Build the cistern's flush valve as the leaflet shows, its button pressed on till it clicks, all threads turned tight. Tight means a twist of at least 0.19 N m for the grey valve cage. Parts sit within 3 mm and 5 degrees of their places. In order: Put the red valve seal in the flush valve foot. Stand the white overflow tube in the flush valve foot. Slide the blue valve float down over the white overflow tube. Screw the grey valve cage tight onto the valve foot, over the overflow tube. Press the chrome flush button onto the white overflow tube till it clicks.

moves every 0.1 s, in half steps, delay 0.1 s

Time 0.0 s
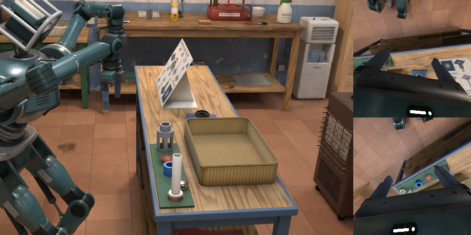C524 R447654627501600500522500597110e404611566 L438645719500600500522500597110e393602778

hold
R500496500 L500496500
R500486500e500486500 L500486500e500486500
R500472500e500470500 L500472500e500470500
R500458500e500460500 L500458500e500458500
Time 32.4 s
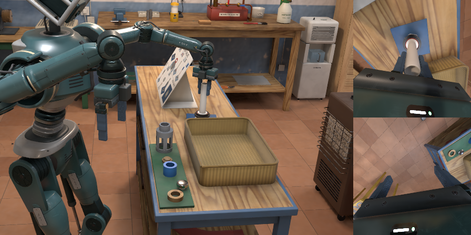C524 R465621504500600500527500596110e396598496 L540686738500600499589499453031e467616743

hold
L500500500500500500500
hold
hold
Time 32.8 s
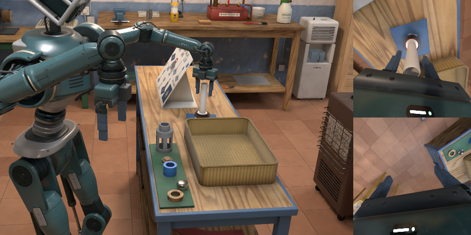C524 R465621504500600500527500596110e396598496 L540687738501600499588499453058e466616744

hold
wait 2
L500480500500500500507
L500458500e494484503
L500430500e491478505
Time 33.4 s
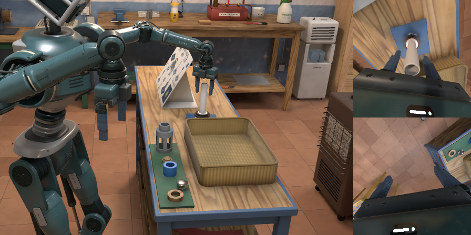C524 R465621504500600500527500596110e396598496 L540684738501600499588499453063e466615744

L498416496e491478505
L491428471504504496500e487480510
L483460441509508493500e481488512
L479494420515510490500
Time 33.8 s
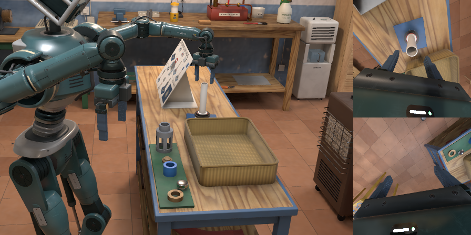C524 R465621504500600500527500596110e396598496 L538669734503600501587498452065e464611745

L476516410517512488500
L473526406515514486500
L473528404515514488500
L473528402515514488500
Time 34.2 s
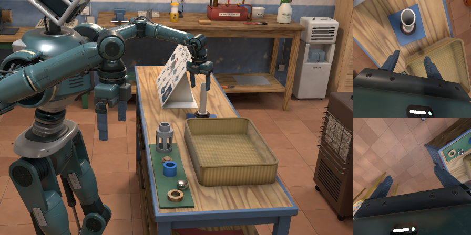C524 R465621504500600500527500596110e396598496 L533672714512599512582496444065e462611747

L475528400515514486500
L475528400515514486500
L475526402517514488500e552492458
L473526402517514488500e562492441
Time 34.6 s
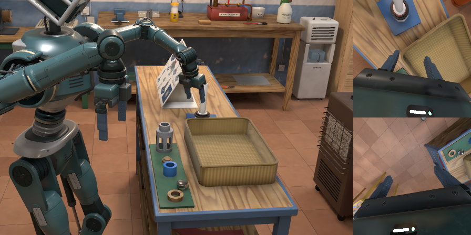C524 R465621504500600500527500596110e396598496 L527678693523595521576496435065e468611742

L473524402515512486500
L473526400515512486500
L473526400515514488500
L473526400515514488500
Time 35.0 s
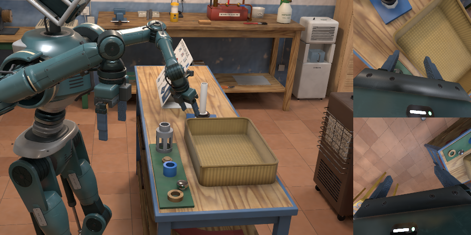C524 R465621504500600500527500596110e397598496 L521684673535589529569497428065e482611728

L473526400515514486500e556514389
L473530400515512486500e549518380
Re502500500 L475532402513512487500e537526377
L473536402512514485500
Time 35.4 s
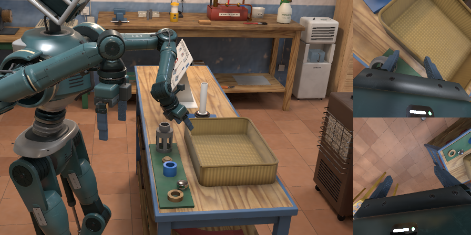C524 R465621504500600500527500596110e396598496 L515690652546582535561499421065e494614704

L473538404510514485500
L473538404510514485500
L473538404510514483500
L476538410508514485500
